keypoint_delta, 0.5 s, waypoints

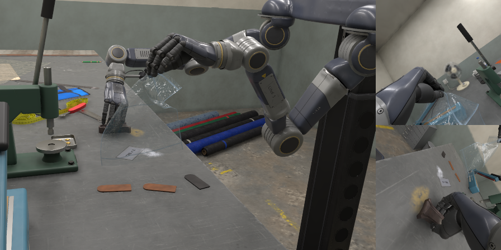R -217 441 1238, -22 97 -10, 41 0 -91, 31, tips 15 24 124, 21 69 125, 4 69 125, -12 66 121, -28 65 109. L -68 173 855, -74 62 -28, 57 79 22, 0, tips 15 -42 125, 22 -51 126, 4 -50 125, -12 -47 122, -27 -49 109. Camera 463, 2 32 95, 100 -6 0

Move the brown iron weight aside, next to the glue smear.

R500501500498500508504500493t500495500i500505500m500505500r500505500l500505500 L500500500t502485495i499508497m500503499l500500500
